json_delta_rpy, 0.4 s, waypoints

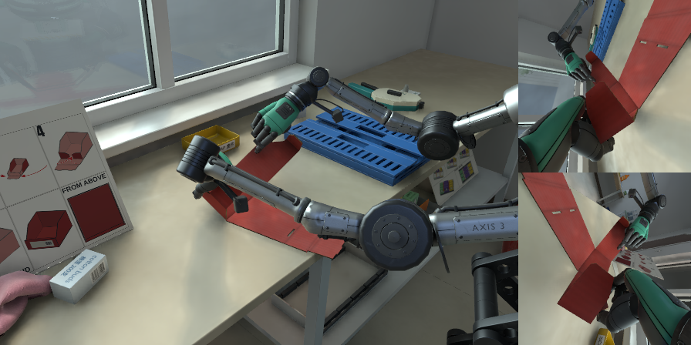R 700 -144 885, 55 -1 -83, 13 99 8, 5, tips 15 32 122, 16 62 123, 6 43 71, -10 40 63, -21 39 58. L 733 101 896, 55 -19 -81, 22 97 -8, 12, tips 15 -28 123, 16 -67 124, 6 -43 72, -10 -40 65, -21 -39 58. Base. Camera 333 792 1410, 32 -80 -51, -93 -37 0

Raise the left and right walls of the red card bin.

{"right": {"position": {"x": -8.9, "y": 23.0, "z": 15.2}, "rotation": {"roll": 2.2, "pitch": 3.3, "yaw": -2.6}, "grip": 0.00, "thumb": {"thumb_x": -0.2, "thumb_y": 3.1, "thumb_z": -0.3}, "index": {"index_x": 0.1, "index_y": -2.5, "index_z": -0.7}, "middle": {"middle_x": 0.0, "middle_y": 0.0, "middle_z": -0.4}, "ring": {"ring_x": 0.1, "ring_y": -0.1, "ring_z": -0.3}, "little": {"little_x": 0.6, "little_y": 0.0, "little_z": -0.2}}, "left": {"position": {"x": -10.9, "y": -16.0, "z": 11.6}, "rotation": {"roll": -1.2, "pitch": 4.9, "yaw": 2.5}, "grip": 0.12, "thumb": {"thumb_x": 0.4, "thumb_y": -3.1, "thumb_z": 0.0}, "index": {"index_x": 0.1, "index_y": 2.8, "index_z": -0.1}, "middle": {"middle_x": 0.0, "middle_y": -0.1, "middle_z": 0.2}, "ring": {"ring_x": 0.0, "ring_y": -1.1, "ring_z": 0.0}, "little": {"little_x": -0.1, "little_y": 0.1, "little_z": 0.4}}}
